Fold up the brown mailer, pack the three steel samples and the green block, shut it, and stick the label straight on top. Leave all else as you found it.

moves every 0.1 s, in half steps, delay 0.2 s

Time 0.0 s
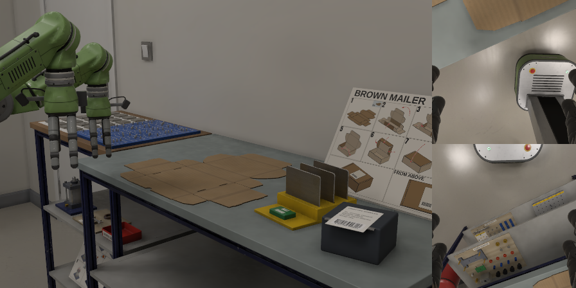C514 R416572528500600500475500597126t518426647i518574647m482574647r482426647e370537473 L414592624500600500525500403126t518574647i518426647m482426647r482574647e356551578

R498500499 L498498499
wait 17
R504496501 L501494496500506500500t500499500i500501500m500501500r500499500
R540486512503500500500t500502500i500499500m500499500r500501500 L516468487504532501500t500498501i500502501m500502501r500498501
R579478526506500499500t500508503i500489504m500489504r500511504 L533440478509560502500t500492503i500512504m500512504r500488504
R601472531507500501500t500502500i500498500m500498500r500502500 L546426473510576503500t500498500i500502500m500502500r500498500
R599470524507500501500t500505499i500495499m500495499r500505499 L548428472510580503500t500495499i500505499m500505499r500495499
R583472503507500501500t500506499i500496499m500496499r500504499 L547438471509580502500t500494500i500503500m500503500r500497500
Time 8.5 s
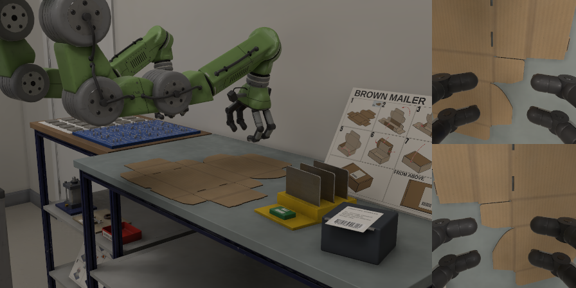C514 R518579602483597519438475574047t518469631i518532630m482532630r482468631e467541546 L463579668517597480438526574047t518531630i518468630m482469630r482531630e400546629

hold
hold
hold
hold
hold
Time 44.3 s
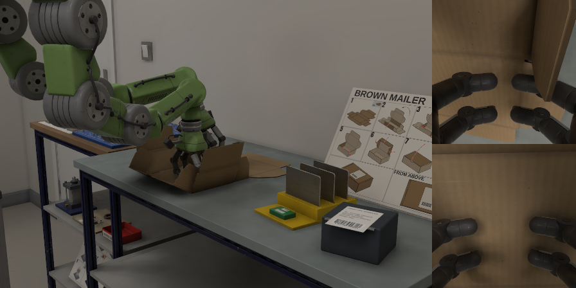C514 R480617622500600501436500577046t518469630i518531630m482531630r482469630e445561553 L494606667533594501442520579011t518514630i518486630m482486630r482515631e409553623

L458464466
L449482461
Rr500492504 L446494459
Ri500512505m500507503 L446506456t500501501
Rt500498503 L449518458
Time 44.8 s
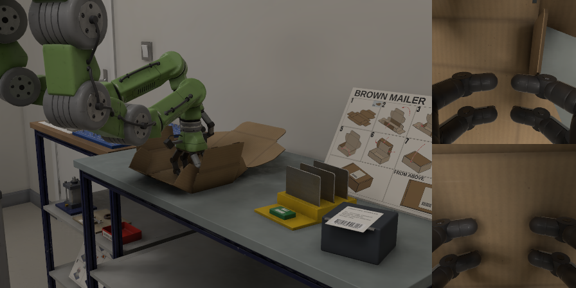C514 R480617622501600501436500577046t518469630i518531630m482531630r482469630e445561553 L483596659534594502442520579010t518513630i518486630m482486630r482515631e399556616

L453530462497500500500t500502502
Rt501498503 L460538467
Rm500507503 L469538475488500511500
Ri500513505 L478534482478500524500t500503503
Rr500492504 L484526487473500530500
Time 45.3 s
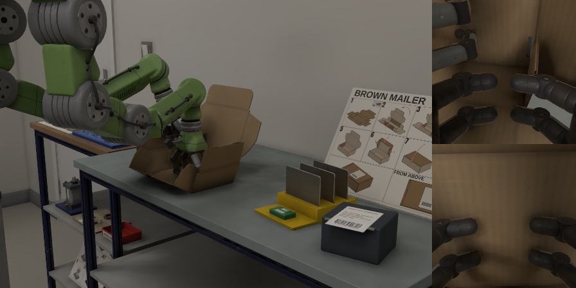C514 R480617622501600501436500576046t519469631i518531630m482532631r482469630e446561553 L471599649534594501442520579010t518513629i518486630m482486630r482515631e389561609

L488522490476500529500t501502502
L492518494484500520500t500499499
Rt500497503 Lr500504504
Lr500505505
Lr500506505
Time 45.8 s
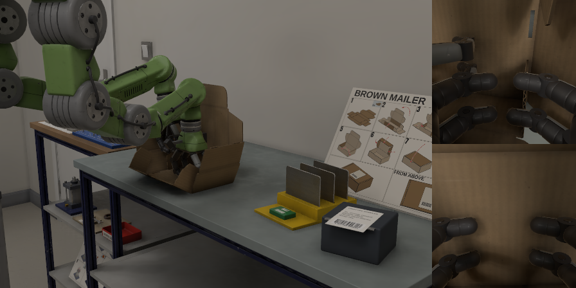C514 R480617622501600501435500576046t519469630i518531630m482532631r482468630e445561553 L467602645515598487438520576013t519515632i518486630m482486630r482510627e395554613

Rt499497504 Lr500507506
Rt499497503m500505503 Lr500508506
Lr500509507
R499524492t500500501i500504502m500501501r500498501 Lr500509507
R503486490t500504500i500496500m500495499r500505499 Lr500510507
R504444488t500506498i500490497m500490497r500510497 Lr500511507
R508404491t500508497i500486496m500487496r500513496 Lr500512508
